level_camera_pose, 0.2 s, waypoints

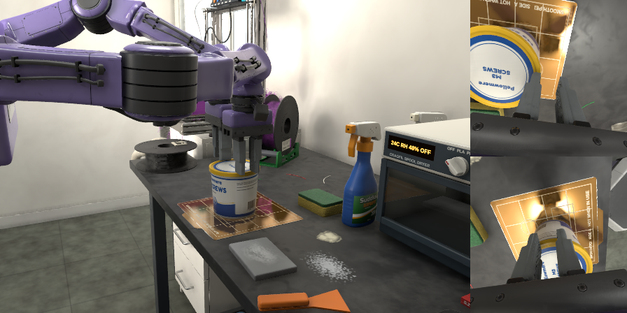R 26 245 821, 1 100 1, -90 1 -44, 24. L -31 246 938, 1 100 0, -43 0 90, 24. Camera 369, 0 26 97, 100 0 0
R507561455501600501410501456024 L492561485501600500457500590024

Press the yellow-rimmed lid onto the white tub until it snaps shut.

R507561455500600500410500456024 L492561485500600500457499590024
